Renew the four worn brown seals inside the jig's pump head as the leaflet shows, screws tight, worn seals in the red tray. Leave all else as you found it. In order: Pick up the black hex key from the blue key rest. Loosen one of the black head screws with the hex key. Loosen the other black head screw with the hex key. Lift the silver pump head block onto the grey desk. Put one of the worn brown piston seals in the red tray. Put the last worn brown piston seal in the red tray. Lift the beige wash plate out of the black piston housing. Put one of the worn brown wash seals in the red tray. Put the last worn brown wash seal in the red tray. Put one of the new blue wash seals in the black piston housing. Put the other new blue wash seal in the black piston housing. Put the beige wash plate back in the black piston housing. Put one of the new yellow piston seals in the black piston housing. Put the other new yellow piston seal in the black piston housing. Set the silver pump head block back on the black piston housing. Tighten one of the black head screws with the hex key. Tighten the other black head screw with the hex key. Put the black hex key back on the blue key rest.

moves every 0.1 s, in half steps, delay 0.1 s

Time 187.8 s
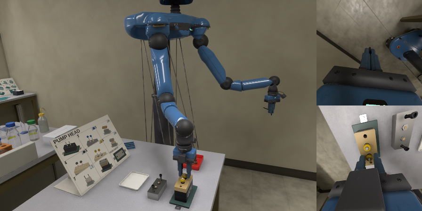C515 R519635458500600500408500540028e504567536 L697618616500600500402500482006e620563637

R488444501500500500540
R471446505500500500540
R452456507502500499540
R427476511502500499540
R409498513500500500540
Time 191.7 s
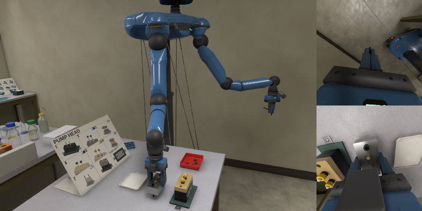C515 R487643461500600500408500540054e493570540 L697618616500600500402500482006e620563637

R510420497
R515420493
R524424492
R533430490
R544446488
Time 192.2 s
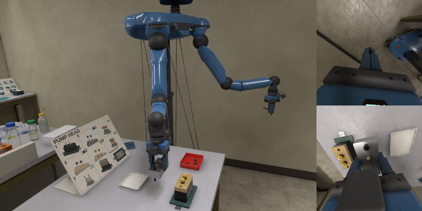C515 R492624460500600500408500540054e495570540 L697618616500600500402500482006e620563637

R551462488
R554480488
R557490486498502501500
R566500484
R572506482
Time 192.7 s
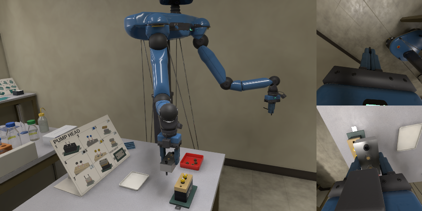C515 R507618457499600500409500540054e500567536 L697618616500600500402500482006e620563637

R557508486
R535508493
R516502498
hold
hold
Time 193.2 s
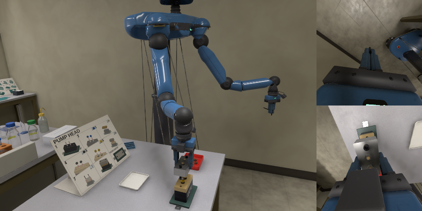C515 R518622454499600500409500540054e503566533 L697618616500600500402500482006e620563637

hold
hold
hold
R500504503
R500518503
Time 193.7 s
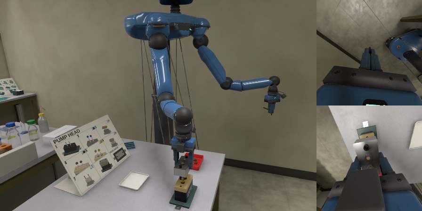C515 R518622454500600500409500540054e503566533 L697618616500600500402500482006e620563637

R500528503
R498528501
R498522501
R498514501
R501514502
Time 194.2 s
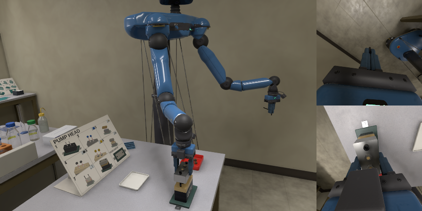C515 R518630454500600500408500540054e503566533 L697618616500600500402500482006e620563637

R500518503
R500516503
R498516501500500500517
hold
hold
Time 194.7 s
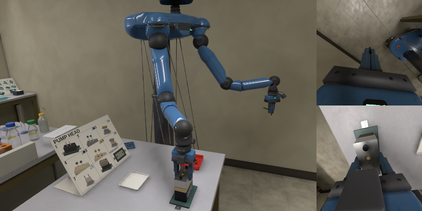C515 R518636454500600500408500540054e503565532 L697618616500600500402500482006e620563637

R500498503
hold
hold
hold
hold
hold
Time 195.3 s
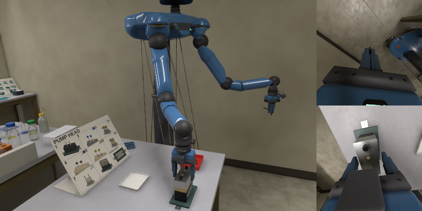C515 R518636454500600500408500540071e503565532 L697618616500600500402500482006e620563637

hold
R500488500 L513498500517504502500
R500470500500500500460 L526498500534510504500
R500450500499500498460 L530498499539512505500
R500432500493500498460 L528498501536510505500
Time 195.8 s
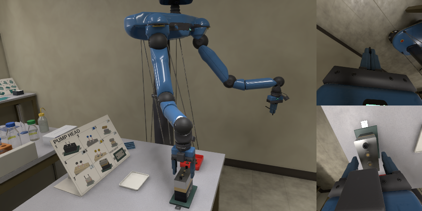C515 R518630454500600499408500540071e503566533 L701618616497598519401500488006e628557631

R499412498479500496500 L518496501521506501500
R497396500462500494500 L504496502507502499500
R497382502453500491470
R497374502450500491500
R497380500453502491500
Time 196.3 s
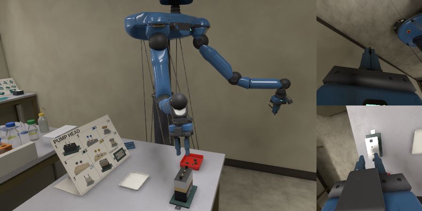C515 R517601454507594465409520537029e500573548 L704618616497596529400500490006e631553628

R498398497459502493500
R499428496469500496500
R499456496480500498500
R499480498
R498494501497500500500
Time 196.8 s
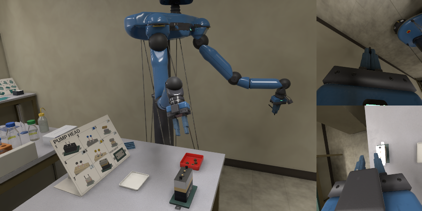C515 R517583454510582444410532531029e499575555 L704618616497596529400500490006e631553628

hold
hold
hold
B500500497
B500500490
B500500483
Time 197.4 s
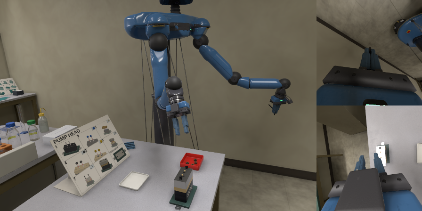C515 R516583454510582443411532531029e498575556 L704618615497596529400500491006e631553627

B500500476
B500500470
B500500463
B500500457
B500500451
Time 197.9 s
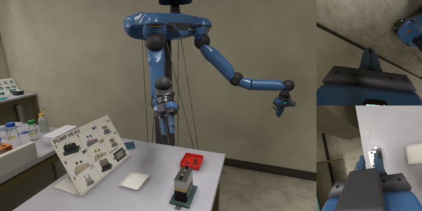C515 R496583456503582443415532541029e489575559 L701618594501596529400500502006e630553613

B500500446
B500500441
B500500436
B500500432
B500500428
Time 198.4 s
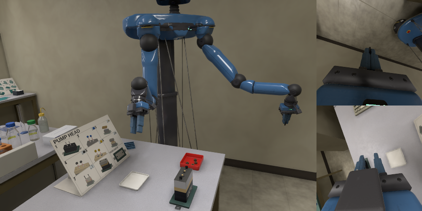C515 R463583464492582443425532557029e477575566 L691618559506596529402500522006e626553593

B500500425
B500500422
B500500420
B501500419
B501500418
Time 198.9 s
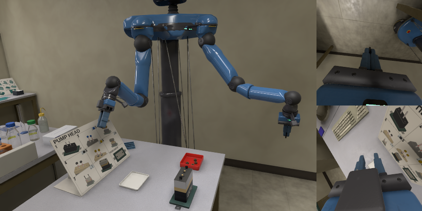C515 R413583491474582449447532578029e459575585 L660618508515596525415500552006e607553558

B500499417
B500499418
B500500418
B500500420
B500500421
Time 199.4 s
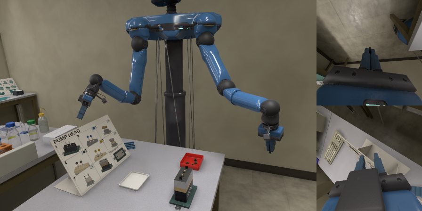C515 R379583527461582458471532590029e450575602 L620618474522596520433500574006e587553539

B500500424
R500498500 B500500427
B500500431
B500500435
B500500440
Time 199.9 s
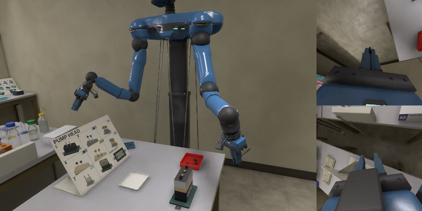C515 R356583571450582471498532595029e445575623 L572618451526596513457500590006e558553524

B500500445
B500500450
B500500455
B500500461
B500500468
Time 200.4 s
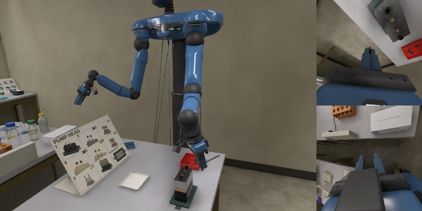C515 R347583609445582483519532593029e446575641 L532618444529596506478500598006e533553518

B500500475
B500500482
B500500488
hold
hold
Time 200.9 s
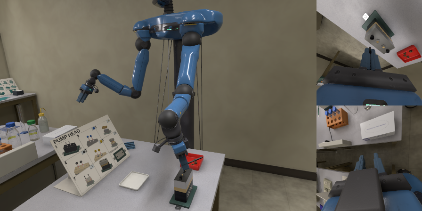C515 R347583623444582487526532591029e447575646 L518618444529596504485500599006e526553517

hold
hold
hold
R501510502500500497500
R502524503501500492500
